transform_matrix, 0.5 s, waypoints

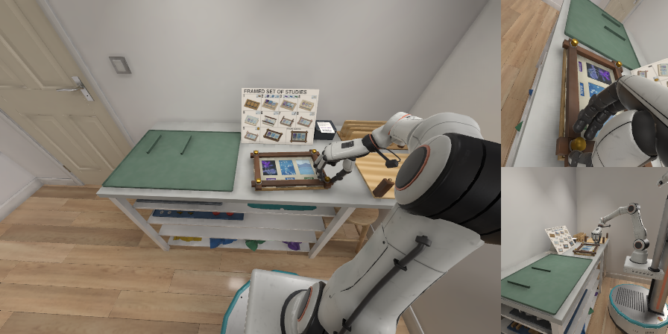R 539 -93 70, 0 0 -100, 24 97 0, 27, tips 21 42 176, 34 90 178, 9 90 178, -14 57 94, -30 56 84. Base. Camera 22 168 609, 70 10 -71, 15 -99 0
matrix: -0.970 0.244 -0.005 0.539 0.244 0.970 -0.003 -0.093 0.004 -0.004 -1.000 0.070; gripper: 0.027; thumb: 0.021 0.042 0.176; index: 0.034 0.090 0.178; middle: 0.009 0.090 0.178; ring: -0.014 0.057 0.094; little: -0.030 0.056 0.084
base: 0.000 0.000 0.000

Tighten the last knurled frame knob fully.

matrix: -0.970 0.245 -0.007 0.539 0.245 0.970 -0.002 -0.092 0.006 -0.004 -1.000 0.069; gripper: 0.020; thumb: 0.021 0.046 0.176; index: 0.034 0.086 0.178; middle: 0.009 0.085 0.178
